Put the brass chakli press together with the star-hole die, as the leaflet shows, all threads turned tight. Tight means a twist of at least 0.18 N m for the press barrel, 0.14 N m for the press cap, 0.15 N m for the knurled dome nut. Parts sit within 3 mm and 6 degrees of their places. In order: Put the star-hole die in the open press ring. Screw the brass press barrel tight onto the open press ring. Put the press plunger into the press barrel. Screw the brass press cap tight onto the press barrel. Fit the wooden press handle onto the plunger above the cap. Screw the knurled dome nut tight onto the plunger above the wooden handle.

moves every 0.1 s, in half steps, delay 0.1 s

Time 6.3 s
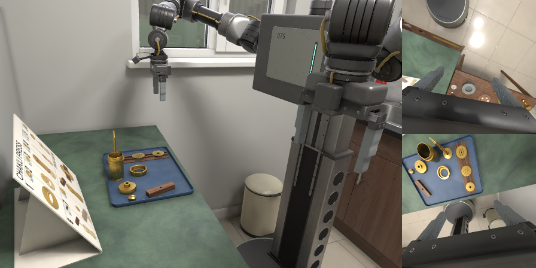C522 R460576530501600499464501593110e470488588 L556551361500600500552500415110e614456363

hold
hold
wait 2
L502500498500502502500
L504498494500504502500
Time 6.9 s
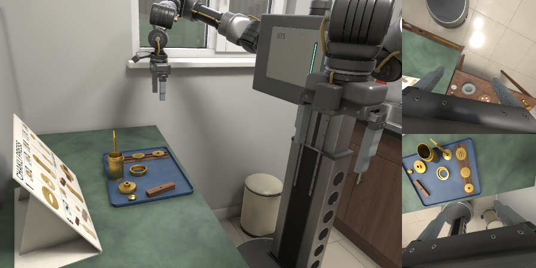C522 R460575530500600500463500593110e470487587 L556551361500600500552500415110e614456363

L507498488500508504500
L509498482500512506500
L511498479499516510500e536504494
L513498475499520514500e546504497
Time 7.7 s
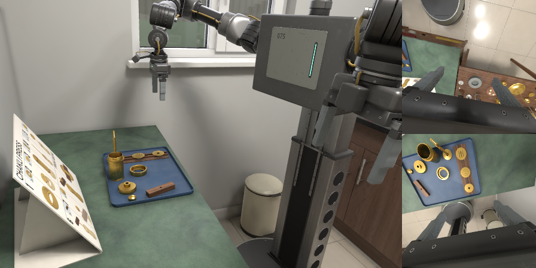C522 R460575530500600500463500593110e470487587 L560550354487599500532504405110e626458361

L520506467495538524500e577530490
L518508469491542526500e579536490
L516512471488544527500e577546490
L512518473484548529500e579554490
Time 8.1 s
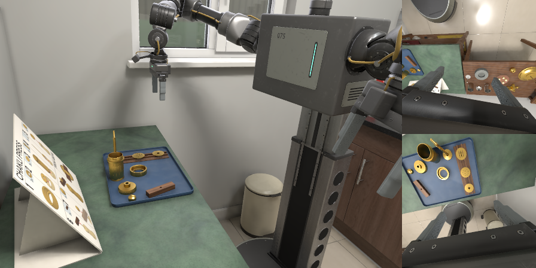C522 R460575530500600500463500593110e470487587 L563552348472596501507503400110e640464360

L507522478482550531500e577562490
L501526484478552533500e573570490
L495528490476554535500e567580490
L486532495472554536500e559590489
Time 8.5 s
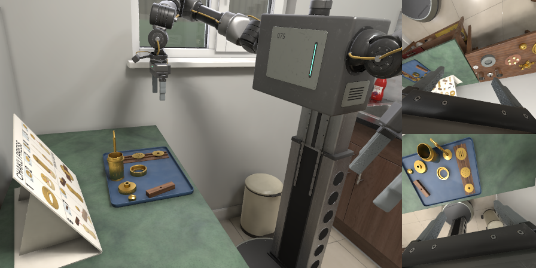C522 R460575530500600500463500593110e470487587 L564556344453588502475489404110e654475358

L478536505470556536500e551600487
L467540514468556536500e537610484
L455542521466556536500e523610483
L444544533464558538500e509618482
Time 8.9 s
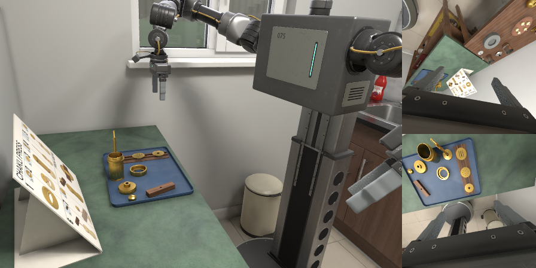C522 R460575530500600500463500593110e470487587 L560563345435576506449463423110e664493356

L431544544462558538500e491620479
L419540559460560540500e473620480
L408538573456562540500e455616479
L399530584454562539500e433604478
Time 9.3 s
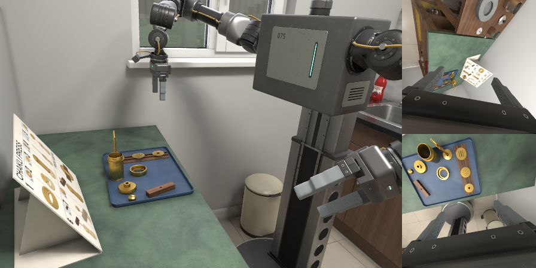C522 R460575530500600500463500593110e470487587 L546571354423561516439433458110e663515352

L390520598452564541500e417596479
L390512608450562541500e403580480
L391502616447562543500e395568484
L395494624443562545500e385552485
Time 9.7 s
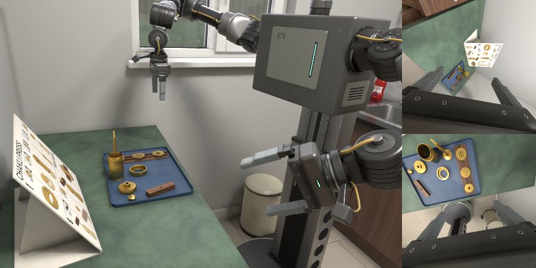C522 R460575530500600500463500593110e470487587 L526575372418548532451413506110e648534348

L403488627443562547500e380536489
L413484629441560547500e378520493
L421480626441558545500e378506497
L431480622443556545500e380494501
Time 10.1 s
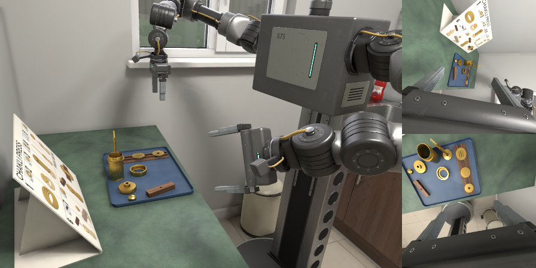C522 R460575530500600500463500593110e470487587 L508573395422539548489415552110e626542346

L443482617445552543500e386486506
L454484612445550543500e393476508
L462484602448546541500e401472512
L469488592452544539500e407464515
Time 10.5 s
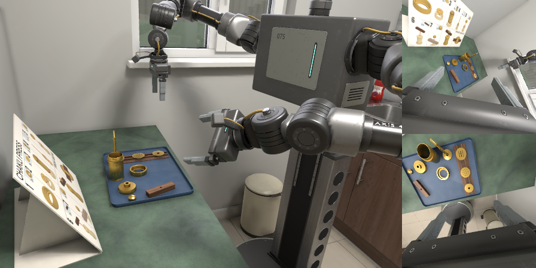C522 R460575530500600500463500593110e470487587 L497569417429538560531441575110e604540346

L475492583456540536500e417460515
L482496571458536532500e427460516
L487496561462532528500e437464516
L491498552467528524500e445466517
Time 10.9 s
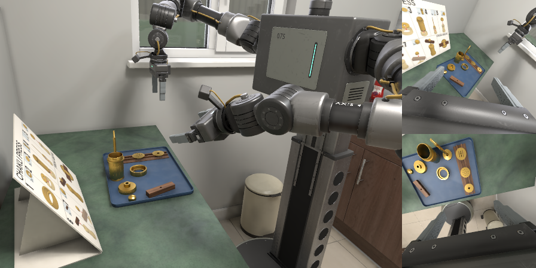C522 R460575530500600500463500593110e470487587 L492568432437542565561474575110e588533349

L494498540473524520500e459472514
L496500532479520517500e467476512
R500500500 L497500522483516513500e473478511
R500500500 L499502516490510507500
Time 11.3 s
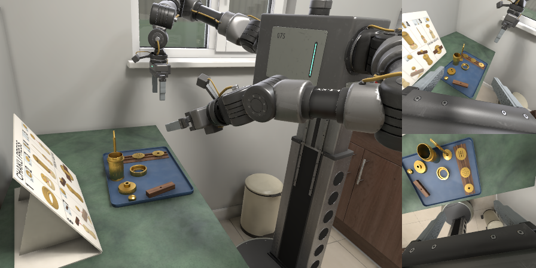C522 R460575530500600500463500593110e470487587 L491568439441545567573495568110e580527351

L500500506494504504500
L500500502498502502500
hold
hold
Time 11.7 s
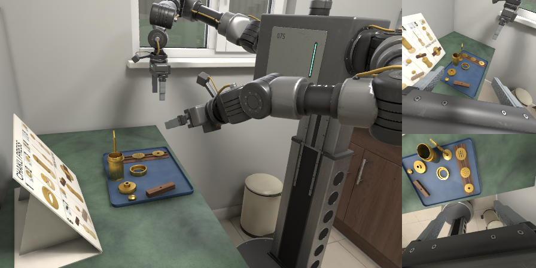C522 R459575530500600500463500593110e470487587 L491568440442546567576500565110e577525352

hold
R500502500 L500502500
R500512500e500510500 L500512500e500512500
R500526500e500524500 L502526500e500526500
R500542500e500540500 L502542500e500542500
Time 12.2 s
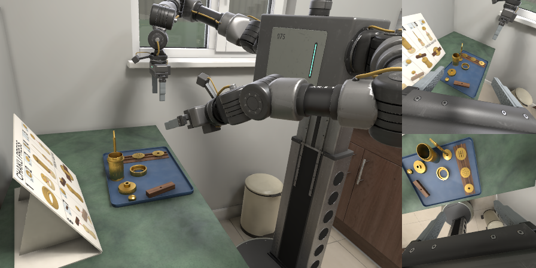C522 R460576530500600500463500593110e470488587 L491569440442546567576500565110e577526352

R500552500e498550500 L500554500e500552500
R500556500e498552500 L498556500e500552502
R500552500e498548500 L500552500e500550502
R500544500e500542500 L500542500e500544500
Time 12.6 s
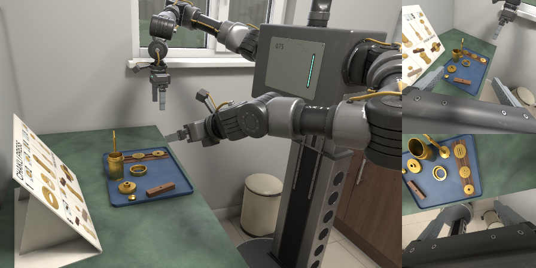C522 R459585530500600500463500593110e470496587 L491578440442546567576500565110e577534352

R500538500e502540500 L502538500e500540500
R502544500e502546500 L502544500e500544500
R500548500e500550500 L500550500e500550500
R500550500e500550500 L500550500e500550500
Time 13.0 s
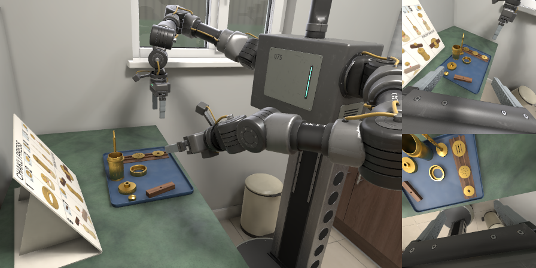C522 R460594530500600500463500593110e470504586 L491587440442546567576500565110e577543352

R500546500e500548500 L500548500e500548500
R500546500e500548500 L500546500e500546500
R502544500e500546500 L500544500e500546500
R500542500e502544500 L500540500e500544500
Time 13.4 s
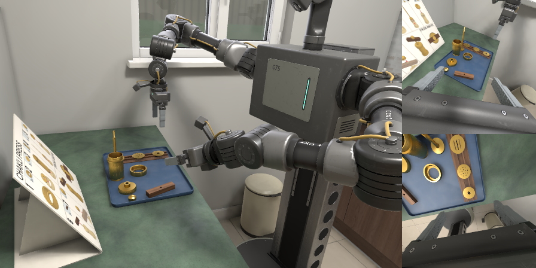C522 R459603530500600500463500593110e470513586 L491596440442546567576500565110e577552352

R500534500e504538502 L500532500e500538500
R500518500e504524502 L500518500
hold
hold
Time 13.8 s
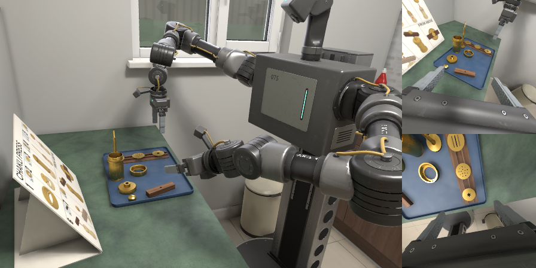C522 R459609530500600500463500593110e470521587 L490602440442546567576500565110e577559352

L502502500
hold
hold
R500520500500500500493 L487510519500498500497
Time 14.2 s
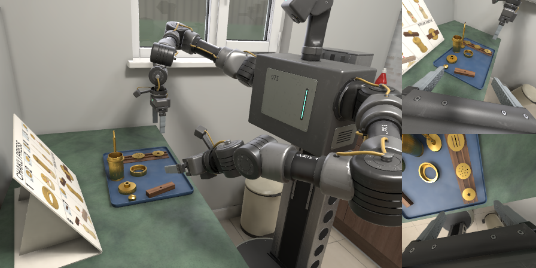C522 R460609530500600500463500593110e471521587 L491602440442546567576500565110e577559352

R500542500500500500479 L472522540500494500492
R500570500 L452536567500490500500
R498588502500500500485 L439546579500488500494
R498596500 L433550588500488500500
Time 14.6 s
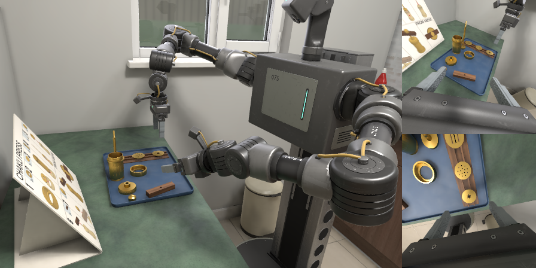C522 R459617530500600500463500593082e469524586 L485606448440546565573500568097e571563356

R500592500500500500493e482564491 L435550588500488500495e419542578
R500574500 L437548589500486500500
R502556502 L437548589500486500495
R500530502 L437550589500486500500
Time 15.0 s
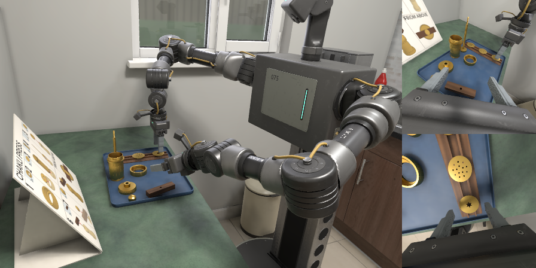C522 R459633530500600500463500593070e465535583 L472615465435546560568499574087e555571370

R502514500 L437548587500488500500
L448540573498490500500
L461530554498492502500
R500498500 L478518531
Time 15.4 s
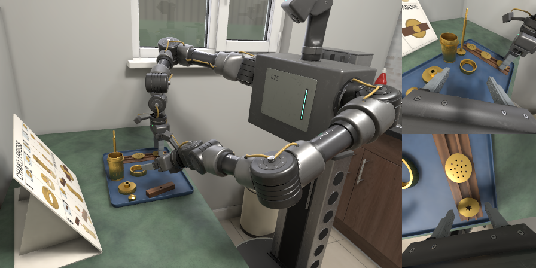C522 R459636530500600500463500593070e465538583 L461624480431547555562500578087e544579387

L491508512500496500497
hold
hold
hold
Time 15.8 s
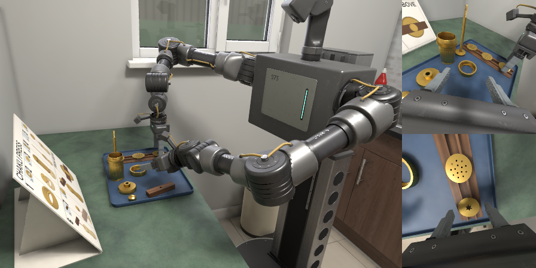C522 R459636530500600500463500593070e465538583 L459625482430547554561500580084e542581392

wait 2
R500512498500500500492
R500522498500500500475
R498522500e498522502
R498510500e500512506
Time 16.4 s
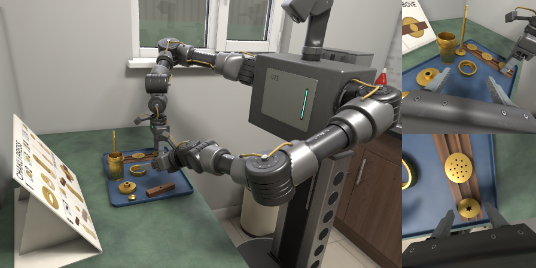C522 R459638530500600500463500593066e464539582 L459625482430547554561500580084e542581392

hold
hold
hold
R500500500500500500492
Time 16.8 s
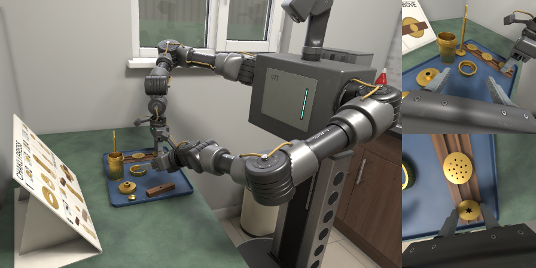C522 R459639530500600500463500593050e464540583 L459625482430547554561500580084e542581392

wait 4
R500480496
R497460488
R484450459
R474460428
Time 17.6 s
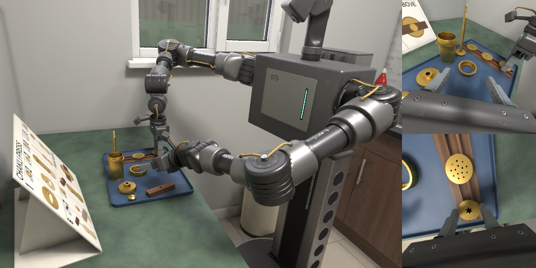C522 R459636529500600500463500593050e465539583 L459625482430547554561500580084e542581392

R463470404
R462476398
R462478396
R464480400e486484401
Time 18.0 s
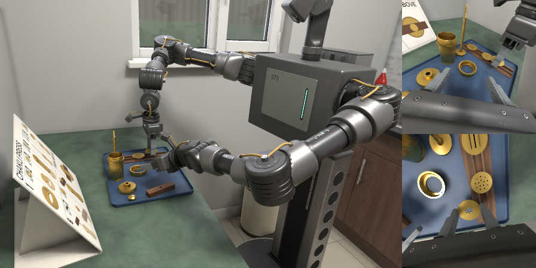C522 R453630514500600500463500593050e461535568 L459625482430547554561500580084e542581392

R463488404e492486401
R467500412
R477522443
R489536473
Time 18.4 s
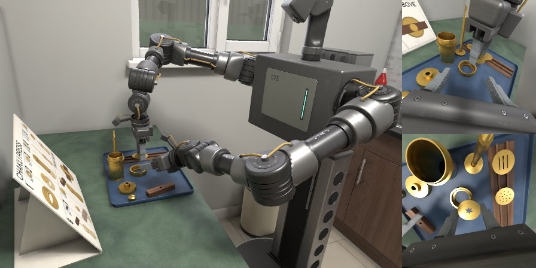C522 R447627496500600500463500593050e459532550 L459625482430547554561500580084e542581392

R498532498
hold
hold
hold
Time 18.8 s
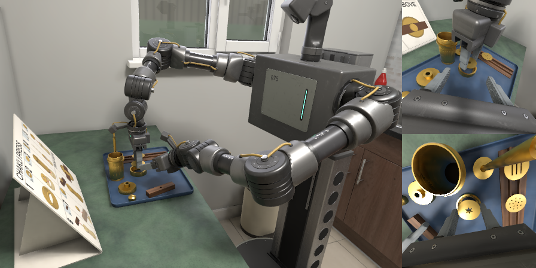C522 R445632493500600500463500593050e458536546 L459625482430547554561500580084e542581392

R500500500
R500506500
R500516500
R500524498
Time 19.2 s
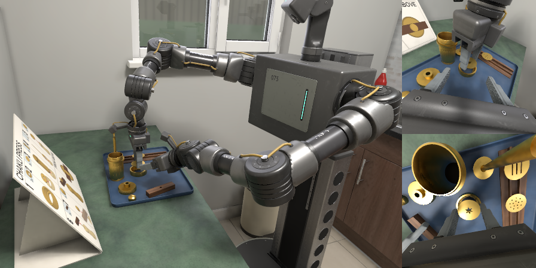C522 R445633493500600500463500593050e458536546 L459625482430547554561500580084e542581392

R500524498
R500516498
hold
hold
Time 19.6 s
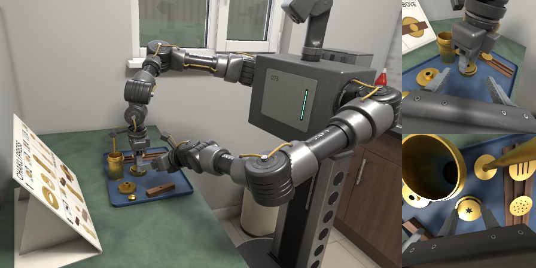C522 R445637492500600500463500593050e458539545 L459625482430547554561500580084e542581392

hold
R500500500500500500513
hold
hold
hold
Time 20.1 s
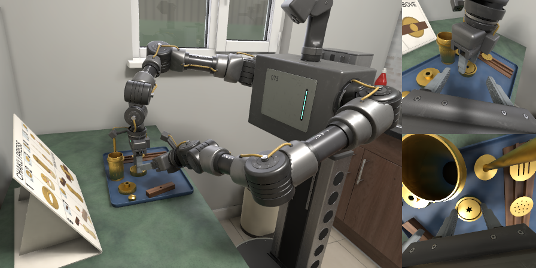C522 R445637492500600500463500593054e458539545 L459625482430547554561500580084e542581392

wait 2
R502486500500492500500
R502464500500478500500
R500432500500460500500
R500406500500442500500
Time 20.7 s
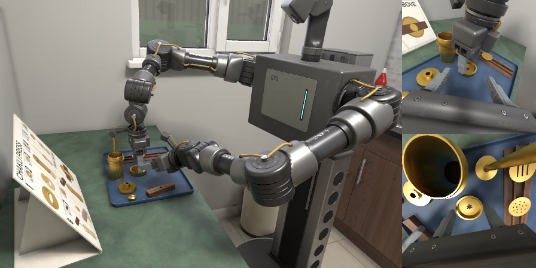C522 R445635492500600500458500591063e458537545 L459625482430547554561500580084e542581392

R486394493500428500503
R465402478500414500500
R440430463500412500507e515446445
R419464449500418500500e513472417
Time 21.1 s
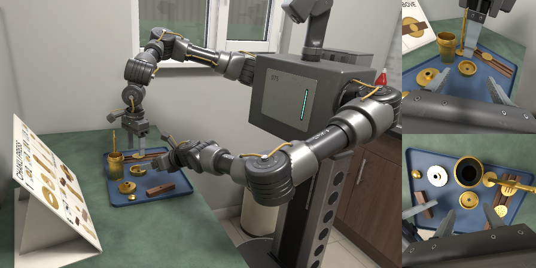C522 R443617491500600500424500565063e461525545 L459625482430547554561500580084e542581392

R421494451500430500500e509498414
R444522467500444502500e500528436
R469528482500460502500e496532464
R488520495 L500498502
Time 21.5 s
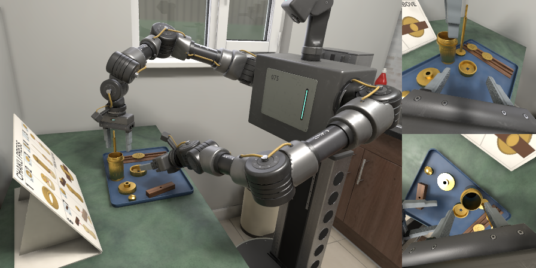C522 R430613482501600500403501523070e462523531 L459625482430547554561500580084e542581392

hold
hold
hold
R500512498500500500493
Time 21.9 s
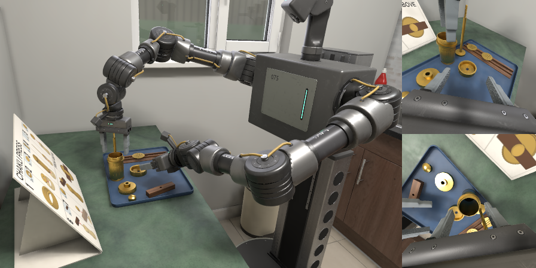C522 R428616482500600500401500514070e462526530 L459625482430547554561500580084e542581392

R500522498
R500528498
R500522498
hold
